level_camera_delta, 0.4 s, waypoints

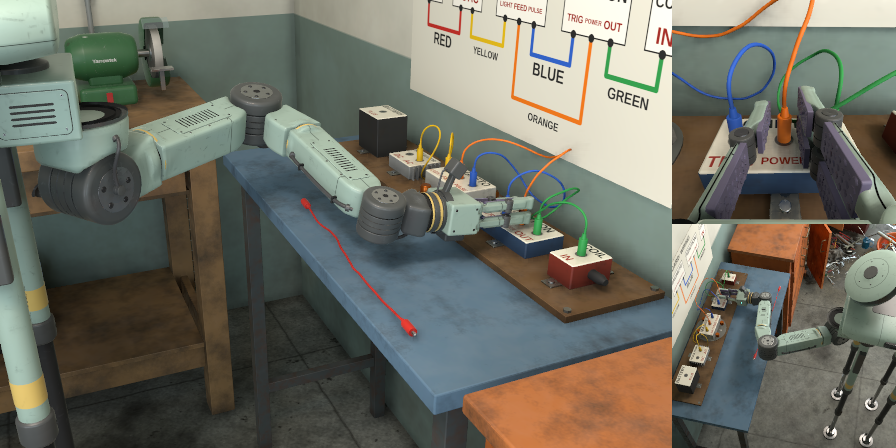R 293 468 1121, 93 10 36, 36 0 -93, 23. Base. Camera 542, 0 41 91, 100 1 0

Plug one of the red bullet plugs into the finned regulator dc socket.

R406459459462507533499 B500500500
